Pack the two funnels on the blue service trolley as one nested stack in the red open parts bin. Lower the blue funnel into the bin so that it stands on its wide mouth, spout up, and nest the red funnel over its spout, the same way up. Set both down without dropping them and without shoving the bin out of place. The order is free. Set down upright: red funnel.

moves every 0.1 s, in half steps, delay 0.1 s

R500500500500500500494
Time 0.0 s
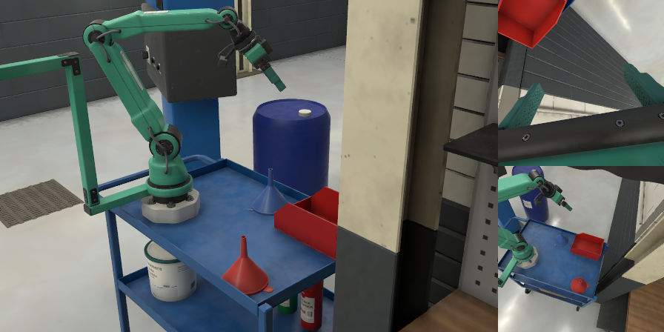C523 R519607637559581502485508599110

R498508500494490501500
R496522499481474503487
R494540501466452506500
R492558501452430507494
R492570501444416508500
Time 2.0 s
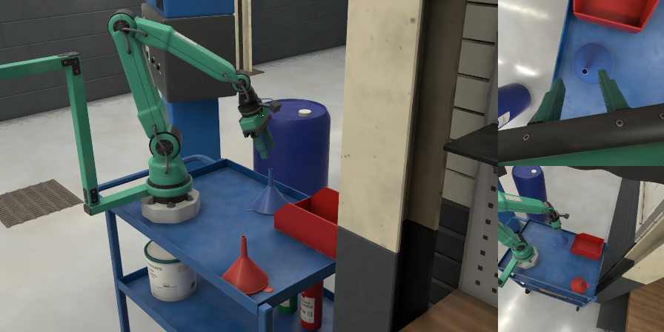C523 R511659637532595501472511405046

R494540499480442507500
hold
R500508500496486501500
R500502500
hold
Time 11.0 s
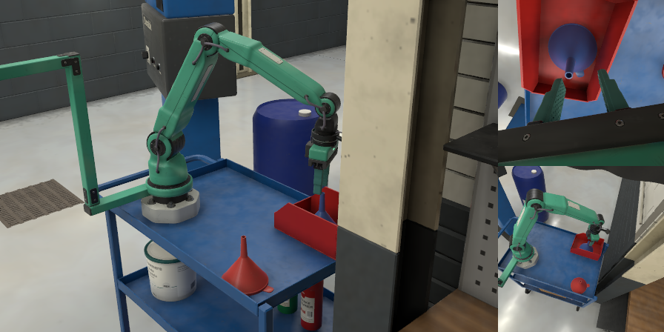C523 R542662586499600501458500409046

R414504391485534473500
R408508392483536472500
R401508397480536474500
R396510402480536476500
R389510409480536476500
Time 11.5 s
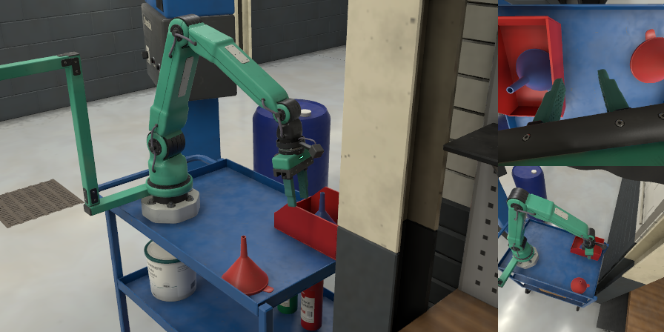C523 R526662566515598489439500421046

R384510414478538478500
R381508419476538477500
R381508427475536479500
R391506439477532484500
R407506453480526488500
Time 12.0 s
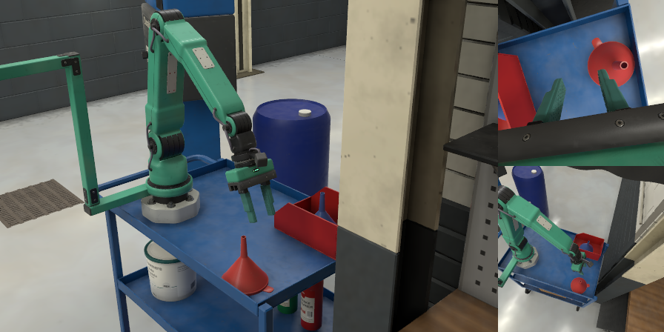C523 R503664550525592468420500439046

R436504470487516494500
R464502483492508497500
hold
hold
hold
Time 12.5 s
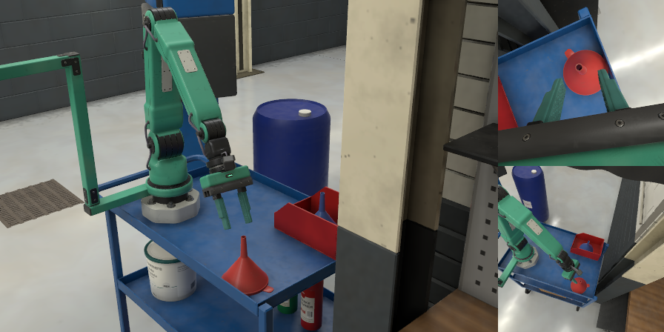C523 R491665544525587457414500449046

R498500500
hold
R500504498
R508526489
R518550479
R524566470
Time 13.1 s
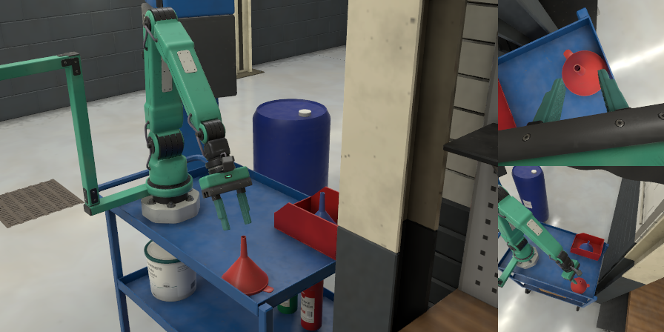C523 R491666543525587457414500449046

R524570468
R519560473
R514544480
R508526487500500500500
hold
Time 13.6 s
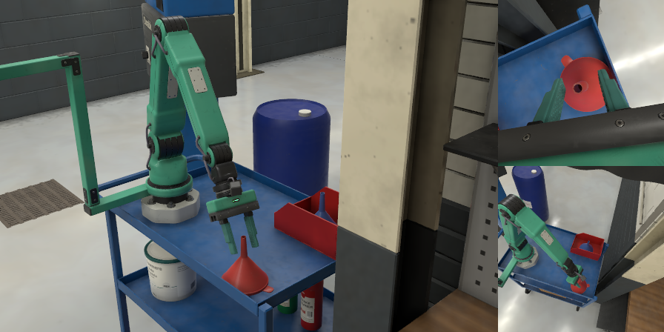C523 R495679537526587457414500449046

hold
R500500500500500500460
R500500500500500500460
R500500500500500500460
R500500500500500500476
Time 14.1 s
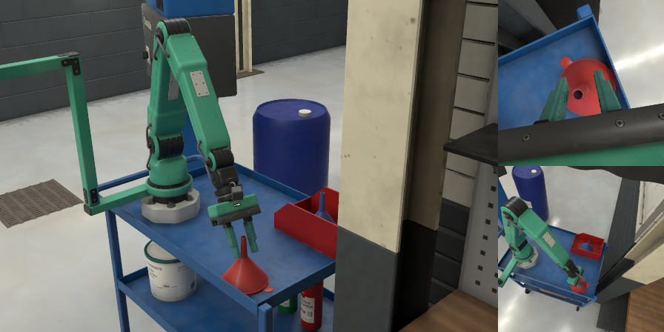C523 R496680537525587457414500449017

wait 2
R500496500
R500478500
R500454500
R500422500
R500396500
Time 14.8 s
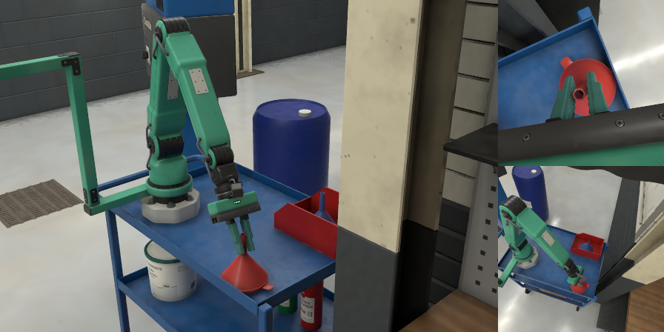C523 R496676537525587457414500449016

R500378500
R502372500
R513380506500496500500
R526394515500492500500
R542424524500488500500
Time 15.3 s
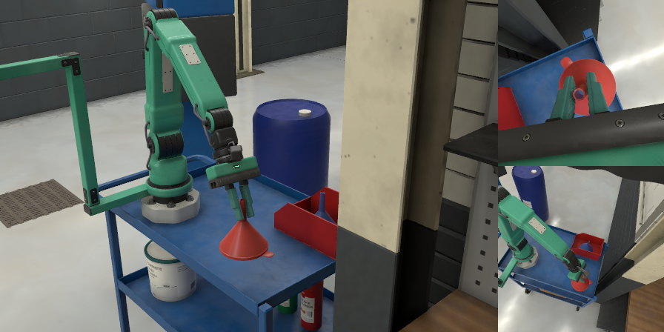C523 R497651537526587457414500448016

R550452527500486500500
R540478524500488500500
R524492515
hold
hold
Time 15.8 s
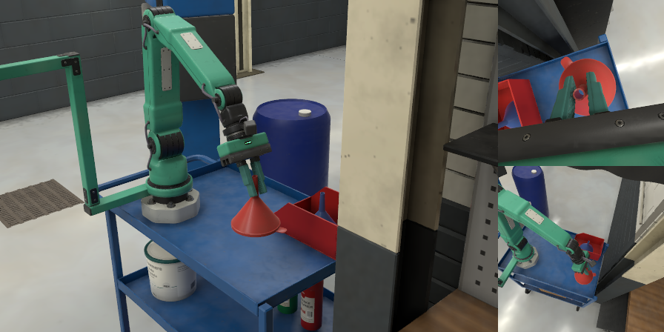C523 R504643541529587460419500442016

hold
hold
R524500515500494500500
R549500533500486500500
R579500557500476500500
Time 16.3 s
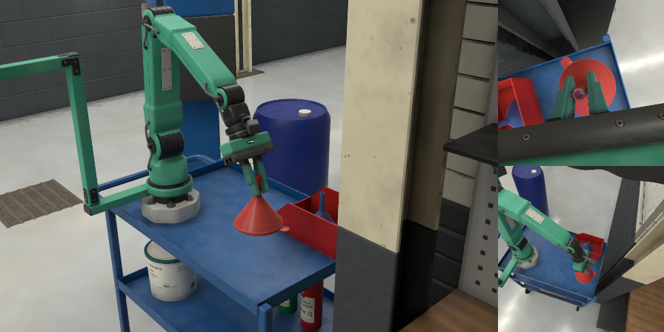C523 R507643543530587460420500439016

R598500577500468500500
R607500593500464500500
R610500601500464500500
R606500611500464498500
R601500616500464498500
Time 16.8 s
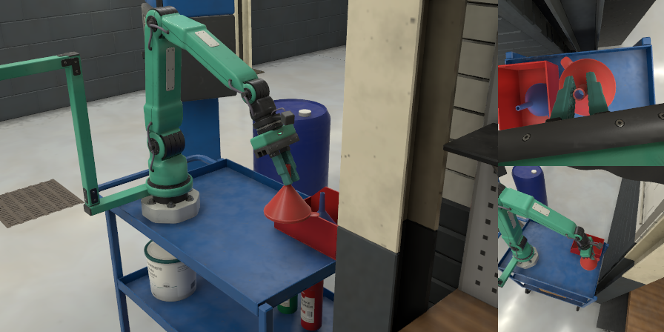C523 R528643560538587469437500422016

R596498621500464498500
R589500626500464500500
R579506626500464500500
R567518622500466500500
R550542594500476500500
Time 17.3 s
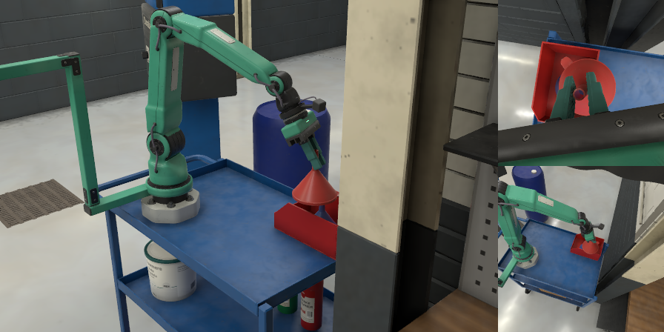C523 R545644584545587479459500409016

R533566565502484500500
R516582535
R507584518
R501574508
R500558502
